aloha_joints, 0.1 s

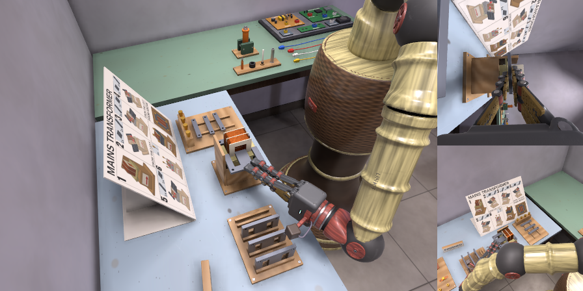R joints -58 56 37 62 -68 100 -112, 517 300 120, 56 -83 1, -2 0 100, 8. Torso joints 251. Base. Camera 670 705 680, -11 -67 -73, -97 22 -6
[-1.009, 0.969, 0.642, 1.089, -1.189, 1.751, -1.960, 0.06, 0.251, 0.000, 0.000, 0.000]

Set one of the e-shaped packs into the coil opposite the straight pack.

[-0.996, 0.948, 0.660, 1.117, -1.202, 1.739, -1.937, 0.00, 0.252, 0.000, 0.000, 0.000]
